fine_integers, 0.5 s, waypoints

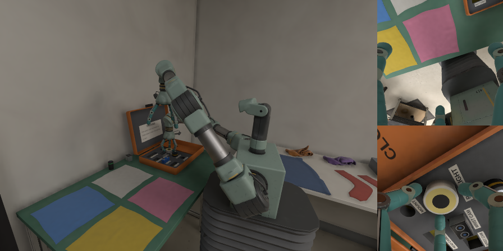R 618 -391 62, 0 0 -100, -34 94 0, 61, tips 0 -39 147, 34 19 146, -33 19 147. L 453 -1 396, 0 0 -100, 0 -100 0, 142, tips 0 82 147, 71 -41 147, -71 -41 147. Base. Camera 92 736 622, 30 -91 -28, -95 -32 4
61824,-39131,6174,-5431,30911,-70,6072,0,-3863,14675,3357,1885,14648,-3303,1869,14657,45325,-72,39620,-31396,4,30,14210,0,8202,14656,7110,-4103,14653,-7109,-4102,14653,0,0,0

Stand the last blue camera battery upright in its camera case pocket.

58267,-40717,10583,-6623,30683,-50,6103,0,-3869,14670,3368,1905,14645,-3326,1870,14652,45310,-56,39629,-31399,2,42,14210,0,8202,14656,7111,-4103,14653,-7109,-4102,14653,19,5,2
